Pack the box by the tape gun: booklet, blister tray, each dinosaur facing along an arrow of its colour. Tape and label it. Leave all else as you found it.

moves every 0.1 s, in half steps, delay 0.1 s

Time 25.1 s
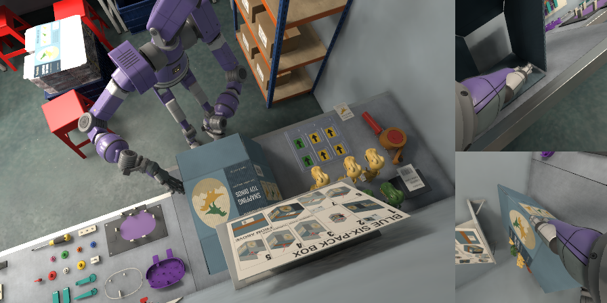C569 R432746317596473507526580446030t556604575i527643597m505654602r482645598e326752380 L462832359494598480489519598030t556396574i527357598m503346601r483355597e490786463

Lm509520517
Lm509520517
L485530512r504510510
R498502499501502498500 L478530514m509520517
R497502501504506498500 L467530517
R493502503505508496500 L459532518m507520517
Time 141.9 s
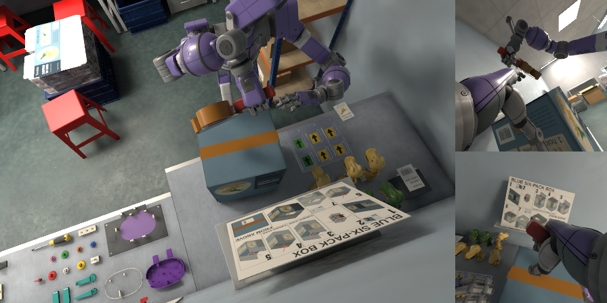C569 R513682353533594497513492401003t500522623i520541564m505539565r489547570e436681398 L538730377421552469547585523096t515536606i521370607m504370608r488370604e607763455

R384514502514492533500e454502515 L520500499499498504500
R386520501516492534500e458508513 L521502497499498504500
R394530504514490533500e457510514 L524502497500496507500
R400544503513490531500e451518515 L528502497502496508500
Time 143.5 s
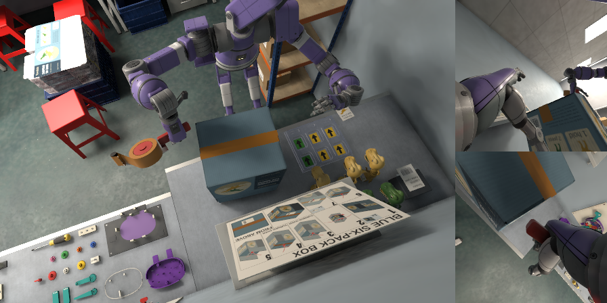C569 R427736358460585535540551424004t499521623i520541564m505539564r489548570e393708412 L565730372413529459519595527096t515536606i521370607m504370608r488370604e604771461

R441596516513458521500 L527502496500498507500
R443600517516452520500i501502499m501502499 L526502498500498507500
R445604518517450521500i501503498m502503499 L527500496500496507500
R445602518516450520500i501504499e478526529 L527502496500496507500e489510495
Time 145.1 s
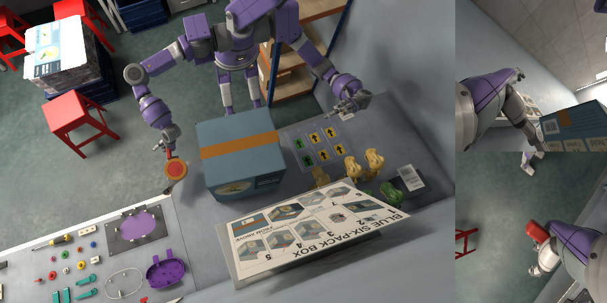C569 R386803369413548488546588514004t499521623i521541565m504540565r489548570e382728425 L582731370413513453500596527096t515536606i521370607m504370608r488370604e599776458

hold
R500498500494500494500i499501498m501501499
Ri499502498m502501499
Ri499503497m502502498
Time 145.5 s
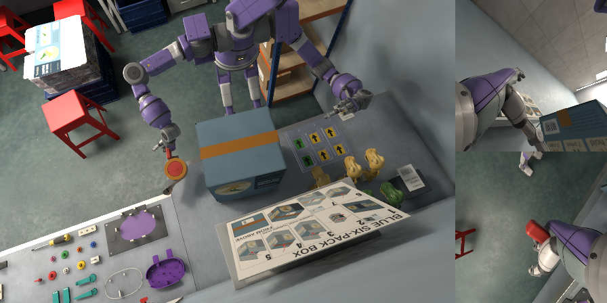C569 R386803369414550487548587513004t499521623i520541565m505540565r489548570e382728425 L582731370413513453500596527096t515536606i521370607m504370608r488370604e599776458

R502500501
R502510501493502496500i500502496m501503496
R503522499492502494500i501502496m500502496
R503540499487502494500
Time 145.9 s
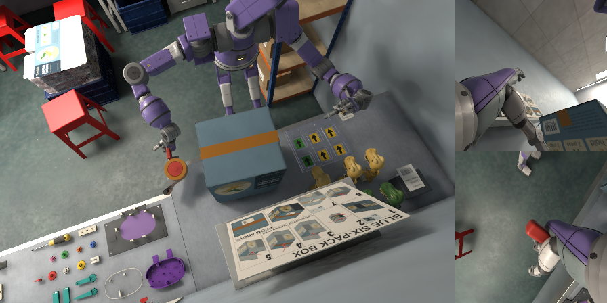C569 R386805369415550487549586511005t499521623i520542565m507540565r489548570e382728426 L582731370413513453500596527096t515536606i521370607m504370608r488370604e599776458

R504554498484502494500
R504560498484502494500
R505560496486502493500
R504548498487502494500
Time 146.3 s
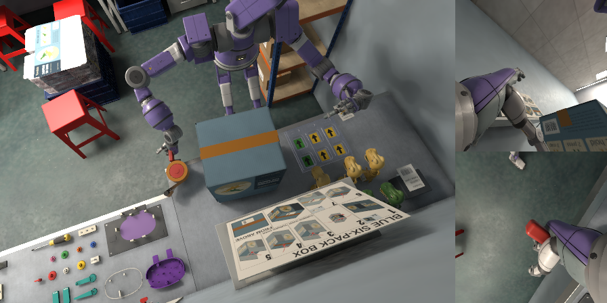C569 R387817368415551484551586503005t499521623i521541565m506540565r489548570e383731424 L582731370413513453500596527096t515536606i521370607m504370608r488370604e599776458

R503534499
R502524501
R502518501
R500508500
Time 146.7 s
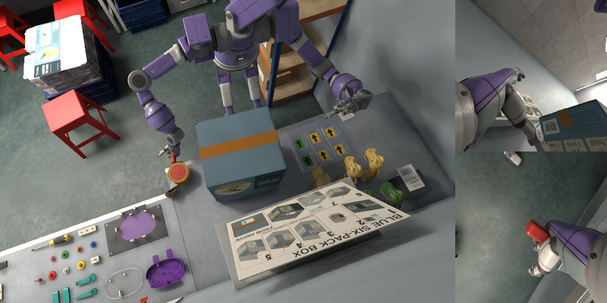C569 R387824368416551483552586500005t499521623i521541565m506540565r489548570e384733422 L582731370413513453500596527096t515536606i521370607m504370608r488370604e599776458

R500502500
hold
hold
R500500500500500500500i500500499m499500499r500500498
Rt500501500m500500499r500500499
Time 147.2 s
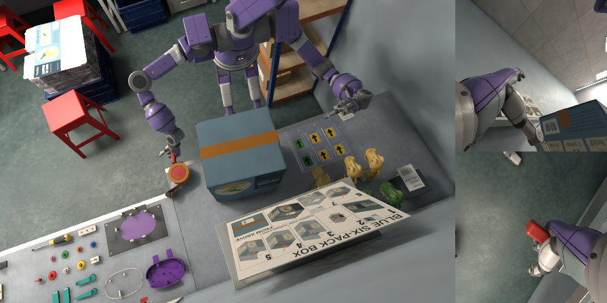C569 R387825368416551483552585499005t499521623i521541565m506540565r489548570e385734421 L582731370413513453500596527096t515536606i521370607m504370608r488370604e599776458

Rt500499500i500501500m500501500r500501500
Rt500498500i500501500r500501500
Rt500498500m500502500r500501500
Rt500498500i500501500m500502500
R500500500498500499500t505494500i500498517m499504522r499499516
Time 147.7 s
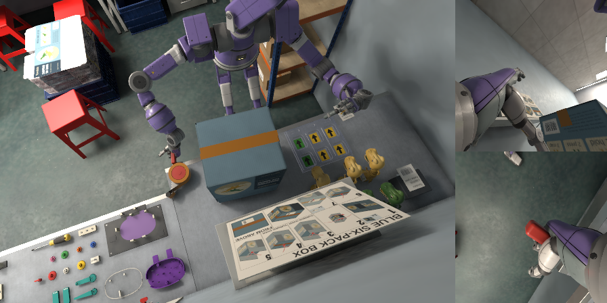C569 R387825368416551483552586500007t499518623i520541567m506540566r489548571e385734421 L582731370413513453500596527096t515536606i521370607m504370608r488370604e599776458

Rt512488501i501517549m498526549r497519542
Rt511482501i503547555m498538551r498542546
Rt515477499i501552537m499540533r500542530
Rt508480499i500543512m500535513r500536509
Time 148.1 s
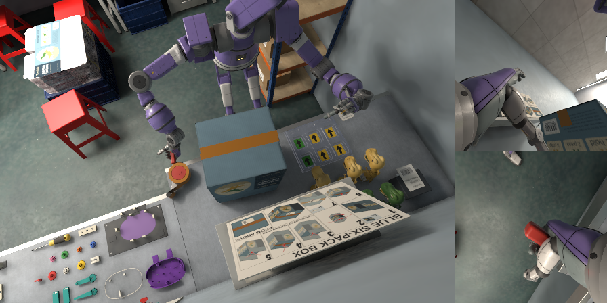C569 R387825368416551483552585499036t508507624i521556614m504560613r487565612e385734421 L582731370413513453500596527096t515536606i521370607m504370608r488370604e599776458

Rt504485497m500528504r500520502e496510509
Rt499487495i499520495m500527499r500518497e494516513
R499500502t499488493i499519491m500523493r500518494e494520516
Rt499485491i500524487m500522489r500517491e496518514
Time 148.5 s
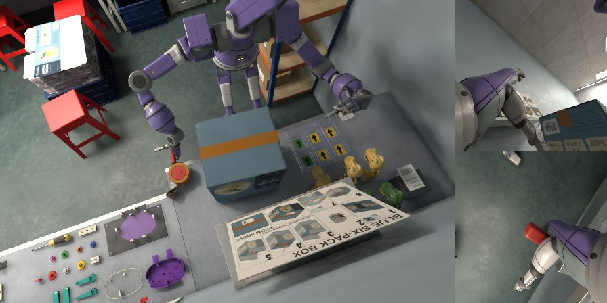C569 R387825368416551483552585499096t516484621i521601626m504602625r487603621e384736423 L582731370413513453500596527096t515536606i521370607m504370608r488370604e599776458

Rt498484488i500521486m500517489r500516490e497516512
Rt499489491i500516488m500511492r500516488e498518511
Rt501495495i500509491m500509493e498516511
Rt501498497i500504494e499520512
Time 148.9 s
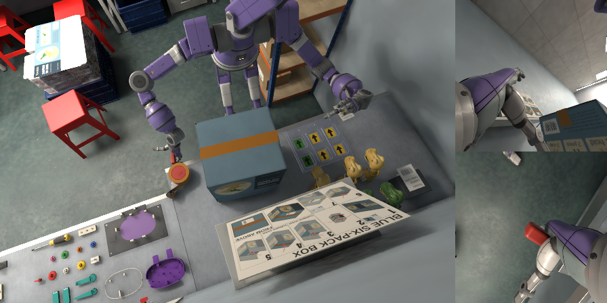C569 R387825368416551483552585499096t514466609i521626612m504625613r487625609e383740426 L582731370413513453500596527096t515536606i521370607m504370608r488370604e599776458

hold
Ri500500499e499518512
Re499526516
Re500524514
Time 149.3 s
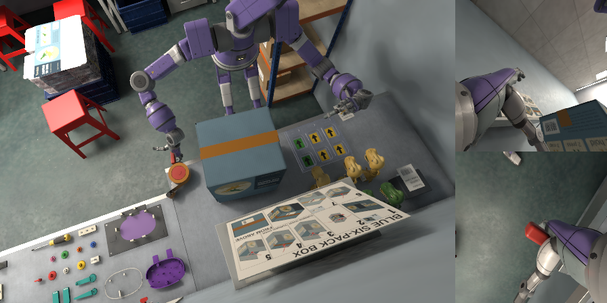C569 R387825368416551483552585499096t515464606i521629607m504631608r487631604e383744428 L582731370413513453500596527096t515536606i521370607m504370608r488370604e599776458

R501498498e501522513
Re503526514
hold
hold
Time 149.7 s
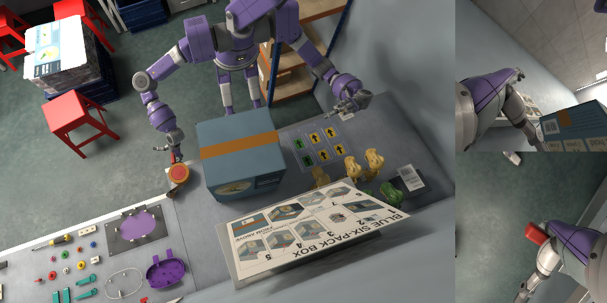C569 R388825368416551483552585499096t515464606i521630607m504631608r487631604e383749431 L582731370413513453500596527096t515536606i521370607m504370608r488370604e599776458

hold
hold
R507498500
R516498501
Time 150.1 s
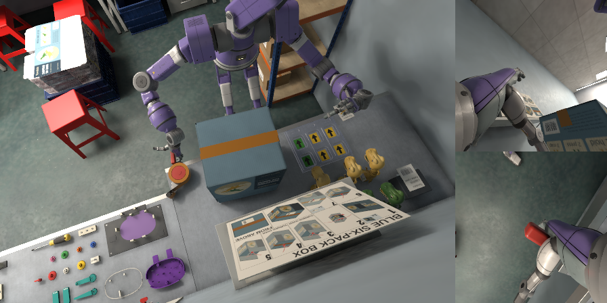C569 R388825368416551483552585499096t515464606i521630607m504631608r487631604e383750431 L582731370413513453500596527096t515536606i521370607m504370608r488370604e599776458

R531496504
R540492508
R545482511
R543466512
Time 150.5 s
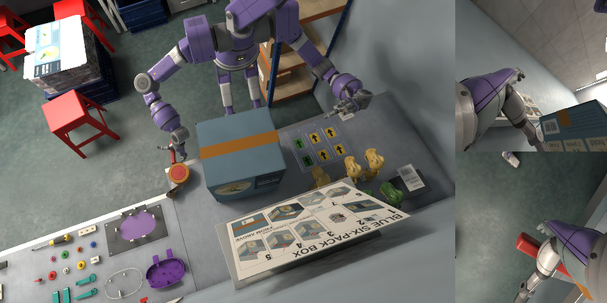C569 R395824369416551483552585499096t515464606i521630607m504631608r487631604e384751430 L582731370413513453500596527096t515536606i521370607m504370608r488370604e599776458

R528442512499502497500 L500498500
R513420509500506493500 L502496501
R508406496499514483500 L502492504502498501500
R504404479500524471500 L504488505502498504500e497504501
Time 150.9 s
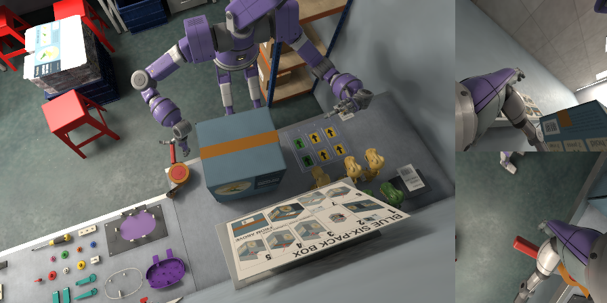C569 R401810371418555485556583497096t515464606i521630607m504631608r487631604e383747431 L582730370413513453500596527096t515536606i521370607m504370608r488370604e599776458

R499410454504534462500 L506490506502500504500e493508500
R496416430507540454500 L504494505505500503500e493508503
R496430416511540452500 L503508502508498506500
R495440407512538453500 L502520501510498507500
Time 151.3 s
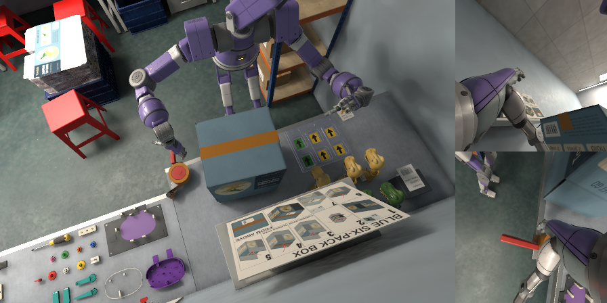C569 R401791361437577507576563482096t515464606i521629607m504631608r487631604e383742427 L583728371413512453497595530096t515536606i521370607m504370608r488370604e598777458

R500456411511534455500 L502528501510498507500
R504472421503530459500 L500528500508498506500
R506488441498522467500 L500524500507500504500
R504498462496514478500 L500516500505500503500
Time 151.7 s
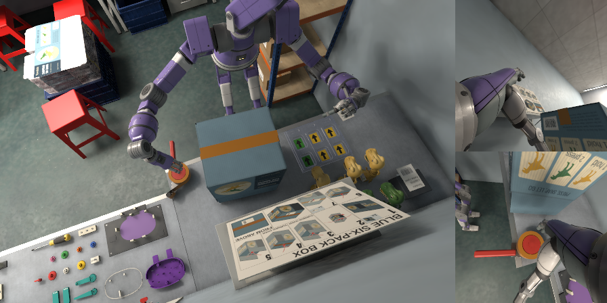C569 R403783343471593523587536466096t515464606i521629607m504631608r487631604e397745409 L583734371413511452492593536096t515536606i521370607m504370608r488370604e597780462

R502502482497506491500 L500508500
hold
hold
hold
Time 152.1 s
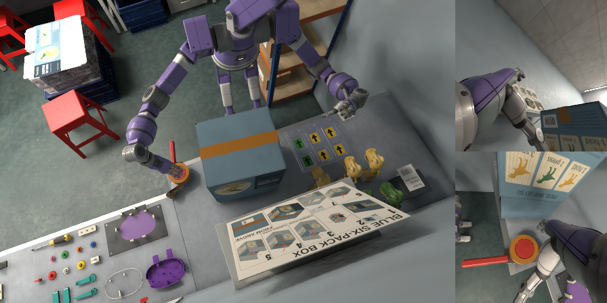C569 R404783340479595523588529462096t515464606i521629607m504631608r487631604e400744405 L583736371413511452491592538096t515536606i521370607m504370608r488370604e596780463

hold
hold
R498502499
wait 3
R500494500 L500494500e486504488
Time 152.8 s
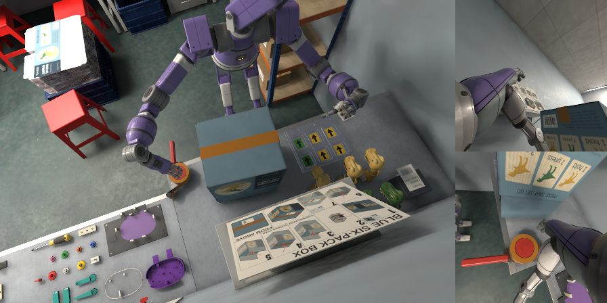C569 R404784340478595523588529462096t515464606i521629607m504631608r487631604e400744405 L583736371413511452491592538096t515536606i521370607m504370608r488370604e596780463

R500478500497502501500e508492498 L501478503498500499500e457502467
R498462499e517480497 L499462502e442488454
R498464499e522472496 L500464500e444474458
R500484500e521480494 L501482498e456478468
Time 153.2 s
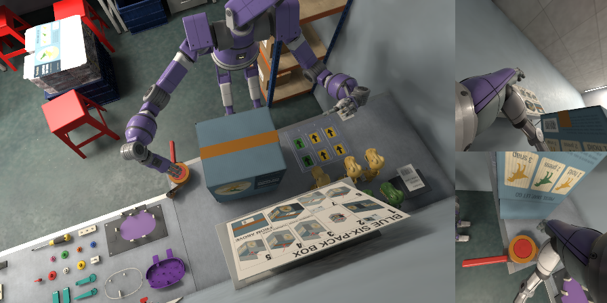C569 R404778339479595522587529460096t515464606i521629607m504631608r487631604e402742405 L583730371413511452492593537096t515536606i521370607m504370608r488370604e589780457

R501502503503498499500e515496496 L499502497502500501500e470494480
Le487504491
R500502500502500501500 L500502500
hold
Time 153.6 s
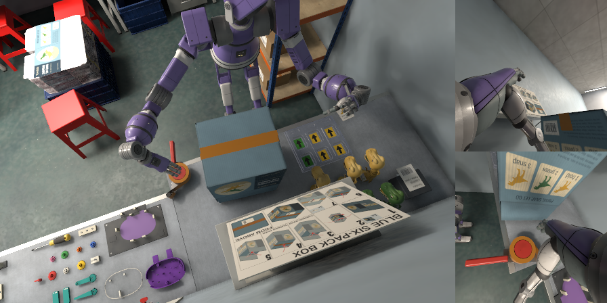C569 R403777340479595523588529462096t515464606i521629607m504631608r487631604e405740404 L583729371413511452491592538096t515536606i521370607m504370608r488370604e582777452

hold
R500498500 B501499500
B503496499
B506490498
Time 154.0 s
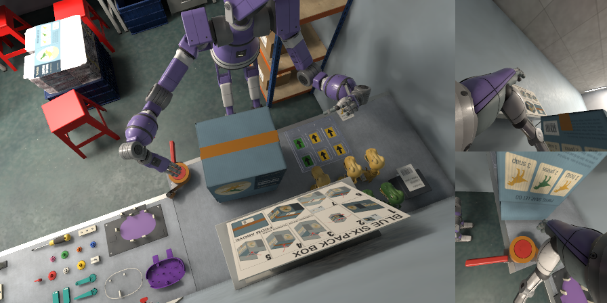C569 R404777340478595523587529461096t515464606i521629607m504631608r487631604e405739404 L583729371413511452491592538096t515536606i521370607m504370608r488370604e582777452

B511483497
B515477496
B518472494
B520469494
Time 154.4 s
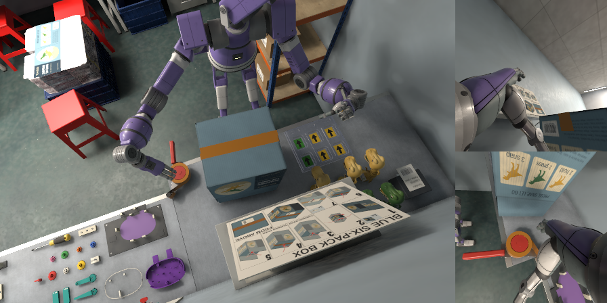C569 R397777335478595523587529461096t515464606i521629607m504631608r487631604e399740399 L577729365412511453492592538096t515536606i521370607m504370608r488370604e576777445

B521467494
B522466494
B522467493
B520468493
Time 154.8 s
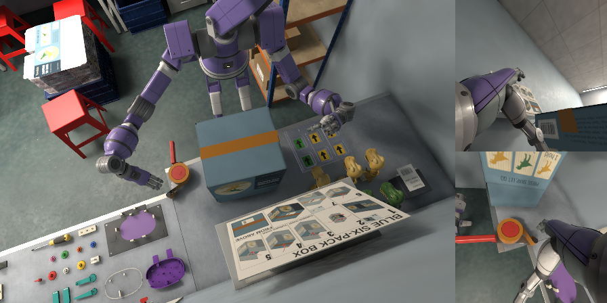C569 R381777324479595523586529459096t515464606i521629607m504631608r487631604e385739389 L562729351412511455492592538096t515536606i521370607m504370608r488370604e563777432

B519471494
B516475495
B513480496
B509486498
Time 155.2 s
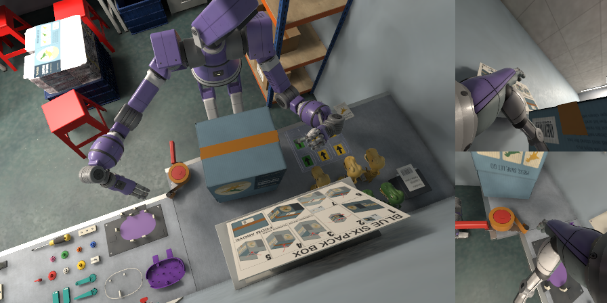C569 R367777315480595524586529457096t515464606i521629607m504631608r487631604e372739380 L548729338411511456493592538096t515536606i521370607m504370608r488370604e551777419

B505493499
hold
hold
hold
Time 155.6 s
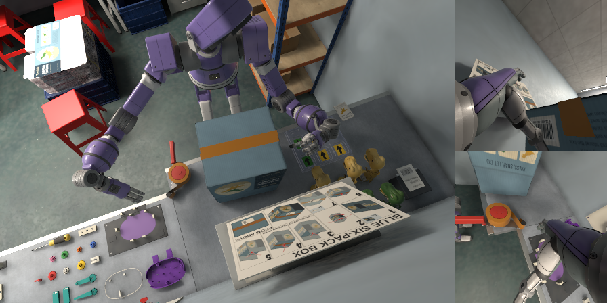C569 R363777312480595524585529457096t515464606i521629607m504631608r487631604e369739377 L544729334410511457493592538096t515536606i521370607m504370608r488370604e547777415

hold
hold
R502494508496496495500 L499502502
R503488517489490488500 L500504507501502503500
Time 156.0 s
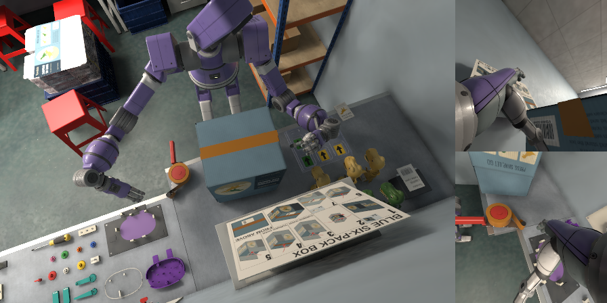C569 R364777313480595524585529457096t515464606i521629607m504631608r487631604e369739377 L545729335411511457493592538096t515536606i521370607m504370608r488370604e548777416

R504482529482482481500e461516544 L499506512502506504500
R508476539475474473500e446510563 L497510515502508504500
R512470547473470465500e447508568 L498514518503508507500
R518466548473470461500e460512560 L499516519504508508500
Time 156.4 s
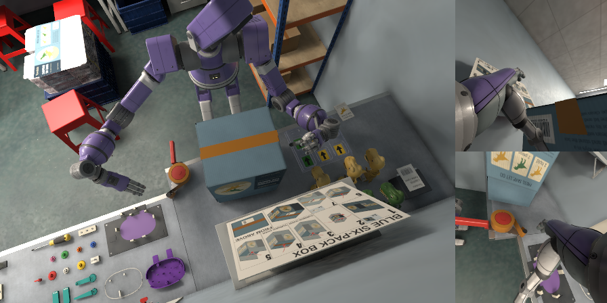C569 R365773318491599509593512466096t515464606i521629607m504631608r487631604e361743386 L544730337409510460493592539096t515536606i521370607m504370608r488370604e547778417

R534468539484480458500e475508541 L499516516503508507500
R552472527503492456500e491508521 L500516514504508505500
R570478513522504457500 L501520510504506505500
R586482504536512457500 L501522506506506506500
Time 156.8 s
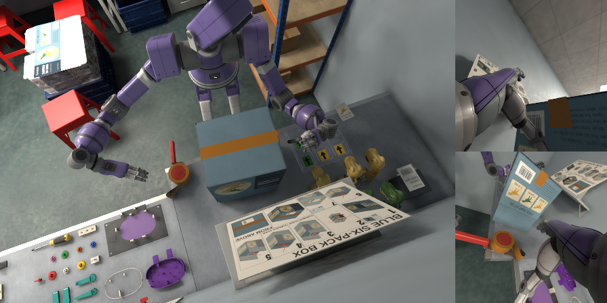C569 R374766326520598498596480480096t515464606i521629607m504631608r487631604e355744396 L544734341406506466490590542096t515536606i521370607m504370608r488370604e546780419

R594482500543516457500 L499522504506506506500
R595484498543516454500 L499522504504506505500
R595488498537514452500 L499526504502506504500
R599494496530512448500 L498534506505506503500
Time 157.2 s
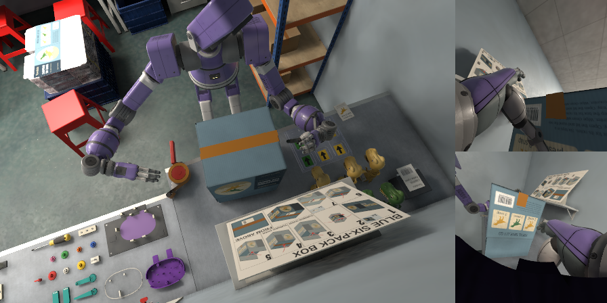C569 R395761327552583521582458461096t515464606i521629607m504631608r487631604e361752392 L544738343405503470488588546096t515536606i521370607m504370608r488370604e545781421

R598500493516508443500 L498540506505506503500
R599504492507508440500 L499544504502504504500
R603506490502508436500 L499548504502504504500
R602508488499506437500 L500550507503504502500
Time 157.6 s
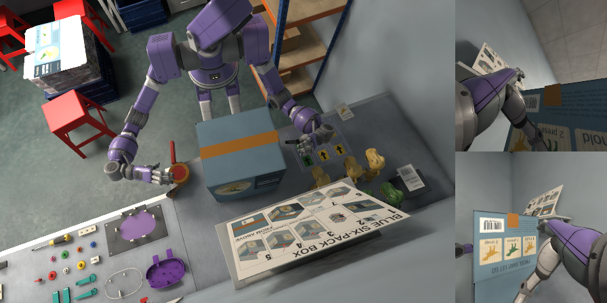C569 R418760326582550527556435449096t515464606i521629607m504631608r487631604e373767394 L544747344404501474487586549096t515536606i521370607m504370608r488370604e544783422

R593508490497506443500 L501546506503504502500
R585508492498506448500 L499542504
R562506493498504463500 L498530503502502501500
R541504496499502476500 L499518502
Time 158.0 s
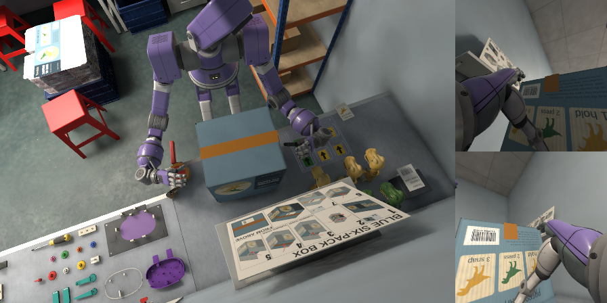C569 R439759324597510523521417448096t515464606i521629607m504631608r487631604e394781395 L544757345403499476487585551096t515536606i521370607m504370608r488370604e543784423

R518502498499502487500 L500508500
R506502499
hold
hold
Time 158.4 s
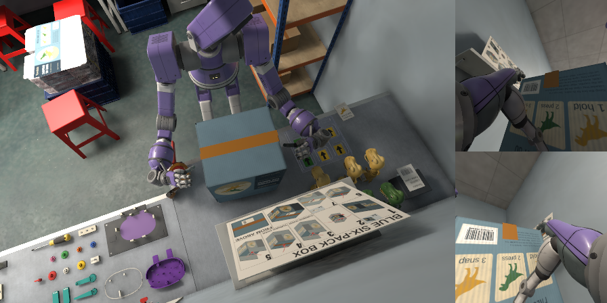C569 R445759323598498521510415448096t515464606i521629607m504631608r487631604e401783395 L543759345403499477487585551096t515536606i521370607m504370608r488370604e543784423

hold
hold
R502500501
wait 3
R511500502 L489500498
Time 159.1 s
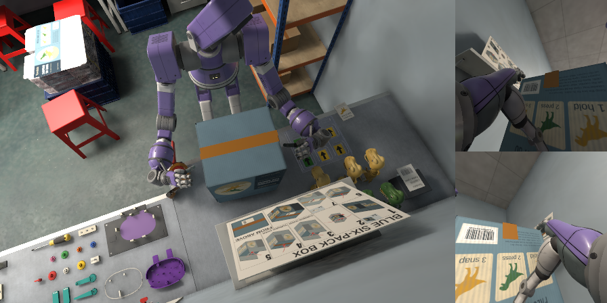C569 R445759323598499521510415448096t515464606i521629607m504631608r487631604e401783395 L543759345403499477487585551096t515536606i521370607m504370608r488370604e543784423

R523500506 L478500497500502500500
R537500510 L463500494
R546498514 L453500491
R544500513 L455500492
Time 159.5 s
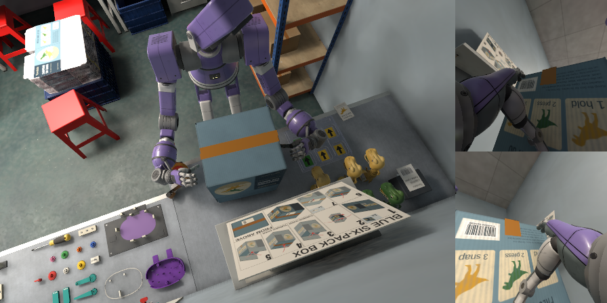C569 R451759325598499521510415448096t515464606i521629607m504631608r487631604e403785397 L537759344403499478487585551096t515536606i521370607m504370608r488370604e540785423

R538500511 L463500494
R529500507 L474500495e493504507
R518500505 L482500495e503502509
R512500503e496500502 L488500497e506502509
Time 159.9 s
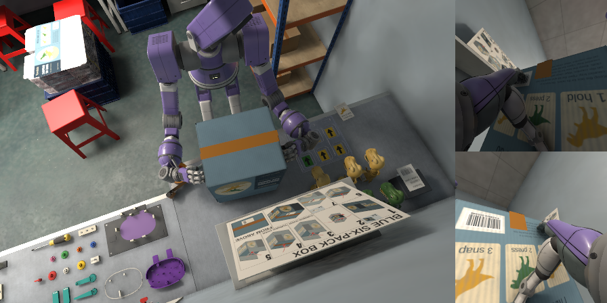C569 R458759327598499521510415448096t515464606i521629607m504632608r487631604e407786399 L530759343403499478487585551096t515537606i521370607m504369608r488370604e535787424

R512500503m501498501e490500501 L487500498e503502507
R512500503e490498501
Rm501498502e493498500 Lt500499501m499501502
Lm499502502
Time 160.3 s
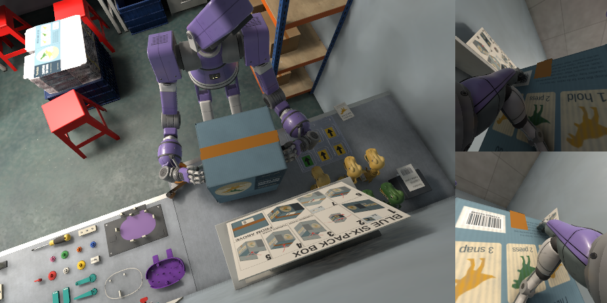C569 R459759327598499520510415448096t514463605i521630607m503632606r487631604e405786399 L530759343403499477487585551096t515537605i521370607m504368607r488370604e537787426

Rt501501501m501497503
Lm500502502
Lt501499502m500503503
Rt501501502
R513494506m502496504 L488494497t501498502
R513486506 L487486498
R513476506 L487474498
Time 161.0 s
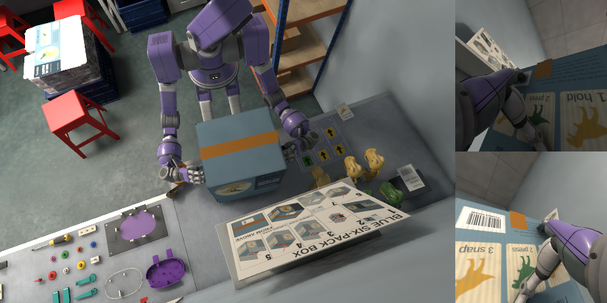C569 R458759327598498520510415448096t515463606i521629607m504632607r487631604e405786400 L530759343403499477487585551096t515537606i521370607m504368607r488370604e537787426

R514466504502498501500m501495504 L487466498502502501500m500504503
R514462504506498502500 L487462498508502503500
R513466506514498504500t502501502 L487466498515500503500
R513476506524498507500 L486476500526500505500
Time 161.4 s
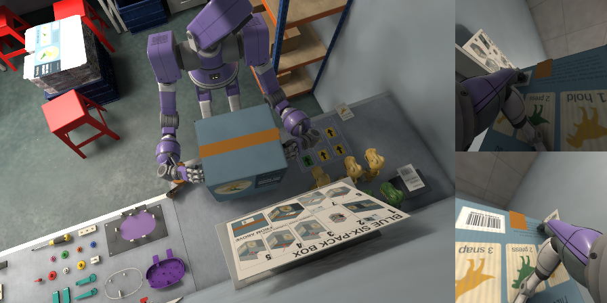C569 R459752326598499520510417446096t515463606i521629607m505632608r487631604e403786399 L530752343403499477487584553096t514537605i521370607m504368607r488370604e538787426

R513484506535496509500t502501501m500494504 L486484503535502509500
R513490506544496510500t501502501 L486492503545500511500t502498503m499505504
R514496507550496512500e443490517 L486496503550500512500
R514502507550496512500m500494504e433482513 L486500503552500513500t502497503
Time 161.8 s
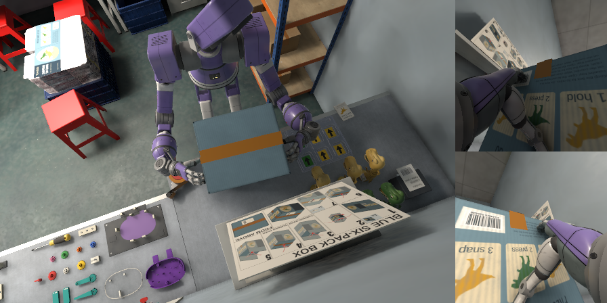C569 R458748326598499520515434427096t515463606i521629607m504632608r487631604e396785403 L530748343403499476482566573096t514537605i521370607m504368607r488370604e542788434

R513506509553496511500m500493504 L485504504553500514500
R515510510554496512500m501493504 L486510507553500514500t503497502
R514512512555496515500 L486512507555500515500t503497503m500506504
R514512512555494515500 L484514509556500513500
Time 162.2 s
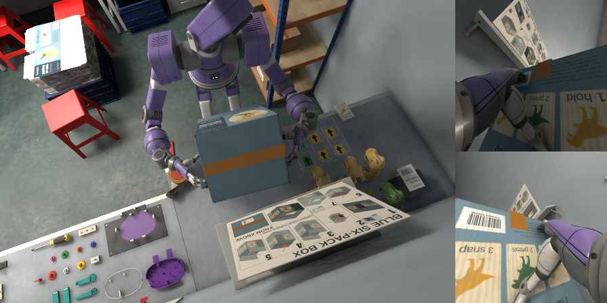C569 R459749327598500521520469407096t515463605i521629607m503631608r487631604e380779405 L530749344403500475476531592096t515537606i521370607m503369608r488370604e551785445

R514514512556494513500m501493504 L484514509558500514500e569448541
R514516512556496513500 L484516509557500516500
R514516512556496513500m502492504 L486516510555500515500
R514518512556496513500 L483520511558500514500
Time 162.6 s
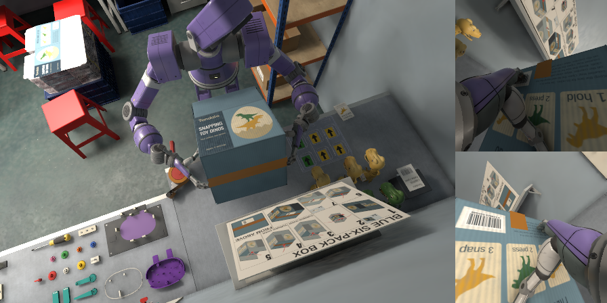C569 R459753328597501523523512403096t515463605i521629607m503631607r487631604e365765401 L530752346404500473473489596096t515537606i521370607m504369608r488370604e565775454

R511520512558496514500m502492505 L483522511558500514500m501507503
R511524512558496514500 L483526511558500517500t502496503
R514526512557496516500t501503503 L485528512558500517500
R514526512555496515500m501491505 L486528510557500516500
